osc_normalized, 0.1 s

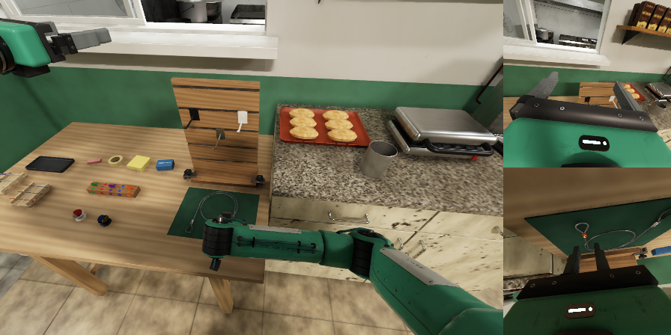R 529 57 49, 67 -6 -74, 9 100 0, 27. L 583 297 592, 94 -33 -7, -33 -94 -3, 110. Camera 137 0 677, 72 -3 -69, -4 -100 0

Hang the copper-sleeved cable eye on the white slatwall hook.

[0.039, -0.009, -0.063, -0.002, 0.001, -0.010, 0.56, 0.000, 0.000, 0.000, 0.000, 0.000, 0.000, -1.00]
